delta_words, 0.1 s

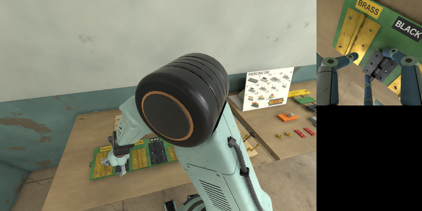R -217 635 194, -34 94 -5, 92 34 17, 72, tips 0 -38 146, 42 19 146, -44 21 146. Base. Head -12 46. Camera 1538, 0 72 70, 100 0 0

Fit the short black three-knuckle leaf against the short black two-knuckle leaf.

R down 1 away 1 close 15t500497500i490498499m511497499 B500500500 E500500
